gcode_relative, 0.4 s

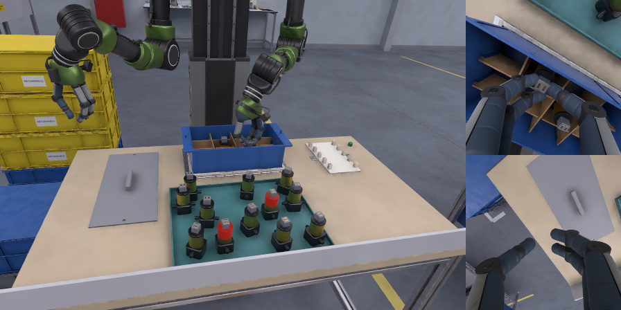R 343 -460 222, 0 0 -100, 45 89 0, 21, tips 0 -20 146, 12 18 146, -12 18 146. L 328 35 104, -2 8 -100, 41 -91 -8, 4, tips 0 12 145, 12 -14 147, -12 -3 145. Base. Camera 1145 -202 561, -83 19 -52, 19 98 5

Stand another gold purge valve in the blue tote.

T1 G91 G1 X0.0 Y0.0 Z0.0 A0.0 B0.0 C0.0 S21.6
T2 G91 G1 X-0.2 Y-0.5 Z-3.8 A0.0 B0.0 C0.0 S0.0
T2 M100 (thumb) 0.0 12.0 5.4
T2 M100 (index) 0.0 -17.5 8.0
T2 M100 (middle) 0.0 -2.2 1.0
